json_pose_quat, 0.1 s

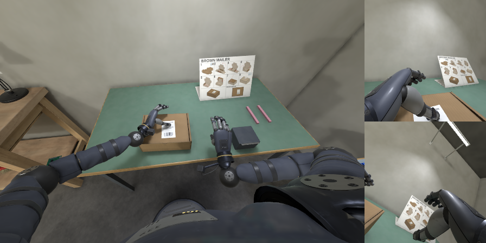R 423 -237 1001, 88 -16 -45, 45 -8 89, 80, tips 15 -1 125, 21 94 126, 4 94 125, -12 94 121, -27 92 108. L 595 -38 950, 31 -79 -53, -84 4 -54, 89, tips 18 5 125, 21 -99 126, 4 -99 125, -12 -100 122, -27 -97 106. Base. Head -13 51. Camera 123 -17 1478, 61 -14 -78, -23 -97 0
{"right": {"position": [0.423, -0.237, 1.001], "rotation": [0.401, 0.653, 0.548, 0.336], "gripper": 0.080, "thumb": [0.015, -0.001, 0.125], "index": [0.021, 0.094, 0.126], "middle": [0.004, 0.094, 0.125], "ring": [-0.012, 0.094, 0.121], "little": [-0.027, 0.092, 0.108]}, "left": {"position": [0.595, -0.038, 0.950], "rotation": [0.121, 0.511, -0.710, 0.470], "gripper": 0.089, "thumb": [0.018, 0.005, 0.125], "index": [0.021, -0.099, 0.126], "middle": [0.004, -0.099, 0.125], "ring": [-0.012, -0.100, 0.122], "little": [-0.027, -0.097, 0.106]}, "base": [0.000, 0.000, 0.000], "head": [-0.229, 0.896]}

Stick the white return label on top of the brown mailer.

{"right": {"index": [0.021, 0.094, 0.125], "ring": [-0.012, 0.095, 0.121], "little": [-0.027, 0.095, 0.107]}, "left": {"position": [0.603, -0.040, 0.945], "rotation": [0.120, 0.511, -0.710, 0.470], "gripper": 0.090, "thumb": [0.015, 0.006, 0.125], "middle": [0.004, -0.100, 0.125], "ring": [-0.012, -0.099, 0.122], "little": [-0.028, -0.100, 0.104]}}
